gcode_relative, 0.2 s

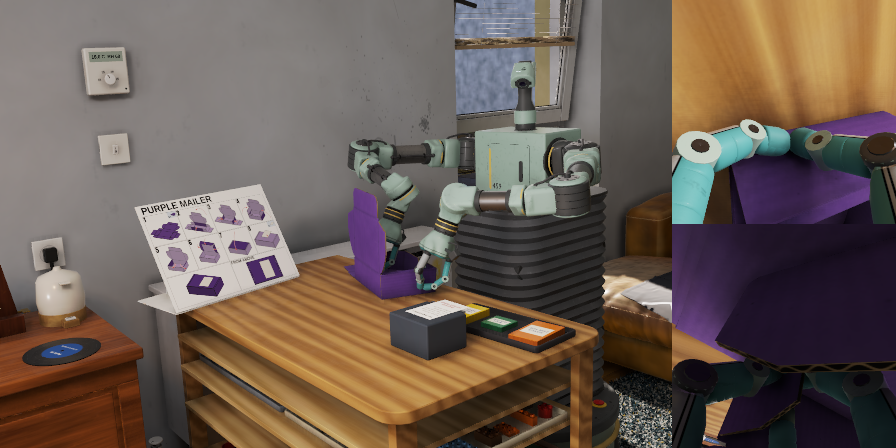R 554 -107 768, 44 -9 -89, 20 98 1, 0, tips 0 -8 142, 2 6 141, -7 3 142. L 564 114 767, 35 -19 -92, 92 25 30, 6, tips 0 12 141, 8 1 139, -10 -8 142. Base. Camera 1780 1462 1312, -56 -80 -20, -81 58 -6

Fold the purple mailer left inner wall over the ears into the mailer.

T1 G91 G1 X0.1 Y0.3 Z0.0 A0.0 B0.0 C0.0 S21.8
T2 G91 G1 X-0.4 Y-0.2 Z0.7 A-3.5 B0.6 C-1.1 S9.4
T2 M100 (thumb) 0.0 -4.1 -0.8
T2 M100 (index) -2.0 -1.4 0.8
T2 M100 (middle) 3.0 2.8 -3.1
